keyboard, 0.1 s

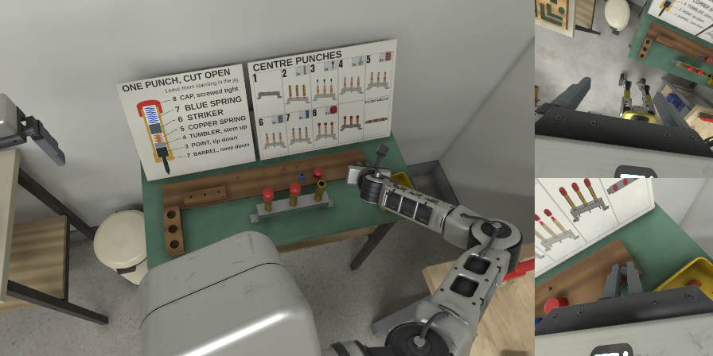R 279 991 555, 10 71 70, 99 0 -13, 12. L -367 484 270, 0 100 0, 95 0 31, 110. Base. Camera 1024, 0 89 46, 100 0 0

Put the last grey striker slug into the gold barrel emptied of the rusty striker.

R> x4
